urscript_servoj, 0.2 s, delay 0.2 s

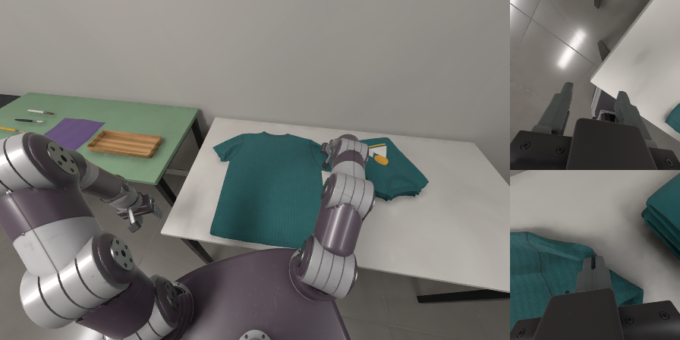R joints 36 60 28 46 37 7 -41, 603 -568 833, 56 -33 -76, -51 -86 -1, 3. L joints 20 20 20 116 3 21 -20, 382 302 910, 7 0 -100, 6 -100 0, 59. Torso joints 694. Base. Camera 15 -19 1562, 60 -14 -79, -23 -97 0
servoj([0.6335, 1.0487, 0.4805, 0.8113, 0.6421, 0.1179, -0.7110]) # right
rq_move(246) # right
servoj([0.3549, 0.3477, 0.3496, 2.0168, 0.0601, 0.3640, -0.3491]) # left
rq_move(96) # left
set_torso([0.694])
set_base([0.000, 0.000, 0.0000])

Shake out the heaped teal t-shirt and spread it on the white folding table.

servoj([0.6802, 1.0000, 0.5615, 0.7845, 0.6735, 0.1148, -0.7472]) # right
rq_move(240) # right
servoj([0.3547, 0.3485, 0.3494, 2.0159, 0.0587, 0.3643, -0.3476]) # left
set_base([-0.001, -0.004, 0.0433])
